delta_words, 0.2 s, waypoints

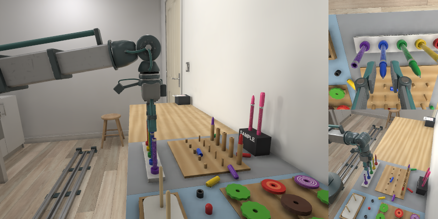R -43 175 551, 1 100 0, -17 0 98, 24. Base. Camera 1141, 0 22 98, 100 2 0

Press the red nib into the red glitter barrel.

R right 30 up 21 away 5
